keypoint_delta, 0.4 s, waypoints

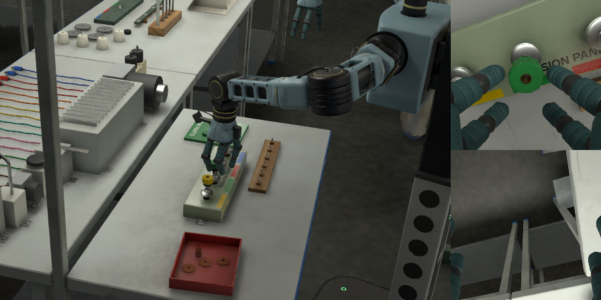R 303 696 2149, 0 100 0, -48 0 -88, 112, tips 19 -66 131, 19 66 131, -19 66 131, -19 -66 131. L 39 878 1555, 0 100 0, 54 0 84, 33, tips 19 24 131, 19 -25 132, -19 -23 131, -19 23 131. Base. Camera 981, 3 47 88, 100 -6 0

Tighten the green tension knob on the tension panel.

R500500500500500500500500500 L500501520445499496554499504t500501500i500500500m500499500r500501500 B500500500
